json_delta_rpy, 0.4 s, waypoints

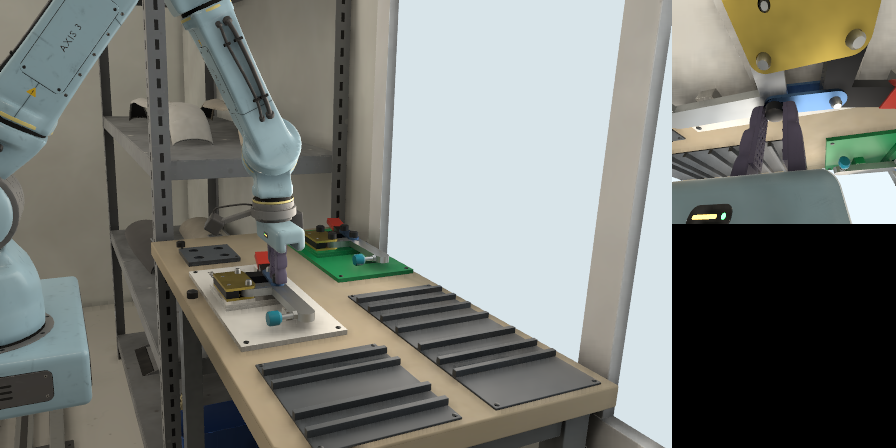R 467 -19 45, 5 0 -100, 0 100 0, 17. Base. Camera 160 -897 352, 41 88 -24, 91 -42 3

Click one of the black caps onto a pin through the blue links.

{"arm": {"position": {"x": 0.0, "y": 0.1, "z": -10.3}, "rotation": {"roll": 0.0, "pitch": 0.0, "yaw": 0.1}, "grip": 0.00}, "base": {"forward": 0.0, "left": -0.1, "turn_left": 0.0}}
